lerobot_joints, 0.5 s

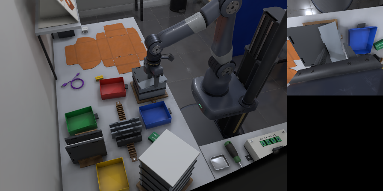R joints -2 17 93 0 70 -11, 441 15 135, 0 -1 -100, -23 97 -1, 56. Torso joints 390. Base. Camera 686 800 969, -16 -64 -76, -97 25 -1
{"j1.pos": -2.4, "j2.pos": 16.8, "j3.pos": 93.3, "j4.pos": -0.3, "j5.pos": 70.0, "j6.pos": -10.7, "grip.pos": 51, "t1.pos": 389.9, "forward.pos": 0.0, "left.pos": 0.0, "turn_left.pos": 0.0}

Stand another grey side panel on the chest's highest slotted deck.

{"j1.pos": -3.2, "j2.pos": 15.8, "j3.pos": 91.5, "j4.pos": -1.5, "j5.pos": 72.9, "j6.pos": -9.5, "grip.pos": 53, "t1.pos": 389.9, "forward.pos": 0.0, "left.pos": 0.0, "turn_left.pos": 0.0}
